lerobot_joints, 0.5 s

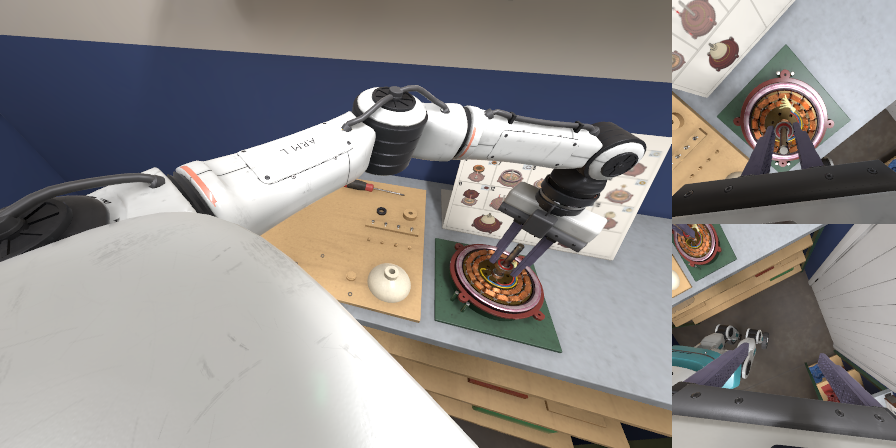R joints 18 132 13 105 -40 106 -159, 272 -379 430, 0 0 -100, 0 -100 0, 128. L joints 91 5 -100 48 98 -84 41, 592 58 97, 0 0 -100, -3 -100 0, 34. Torso joints 358. Base. Head 49 46. Camera 123 61 528, 45 53 -72, 76 -65 0
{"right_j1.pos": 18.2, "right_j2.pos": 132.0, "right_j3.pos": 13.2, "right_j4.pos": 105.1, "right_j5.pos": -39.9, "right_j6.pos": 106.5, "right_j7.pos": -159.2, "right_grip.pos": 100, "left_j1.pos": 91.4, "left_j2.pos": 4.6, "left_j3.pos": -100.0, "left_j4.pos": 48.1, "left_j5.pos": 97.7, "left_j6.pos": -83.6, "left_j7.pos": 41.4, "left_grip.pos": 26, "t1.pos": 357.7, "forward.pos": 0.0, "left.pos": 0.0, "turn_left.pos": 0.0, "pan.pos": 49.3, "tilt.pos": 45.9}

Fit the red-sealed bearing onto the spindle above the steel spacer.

{"right_j1.pos": 18.2, "right_j2.pos": 132.0, "right_j3.pos": 13.3, "right_j4.pos": 105.1, "right_j5.pos": -39.9, "right_j6.pos": 106.5, "right_j7.pos": -159.2, "right_grip.pos": 100, "left_j1.pos": 89.6, "left_j2.pos": 4.4, "left_j3.pos": -100.3, "left_j4.pos": 47.6, "left_j5.pos": 96.5, "left_j6.pos": -82.1, "left_j7.pos": 41.3, "left_grip.pos": 19, "t1.pos": 357.7, "forward.pos": 0.0, "left.pos": 0.0, "turn_left.pos": 0.0, "pan.pos": 49.1, "tilt.pos": 45.9}
